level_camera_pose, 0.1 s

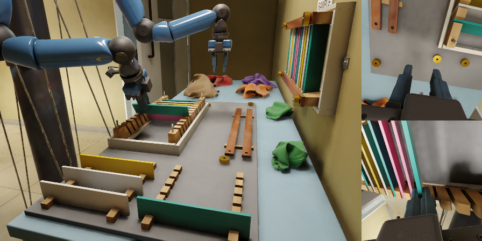R -130 216 802, 15 85 51, -24 53 -82, 5. L 166 134 1063, 0 100 0, -96 0 28, 32. Base. Camera 328, -1 32 95, 100 3 0
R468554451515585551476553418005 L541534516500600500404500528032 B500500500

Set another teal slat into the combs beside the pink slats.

R469559454515585551476553419000
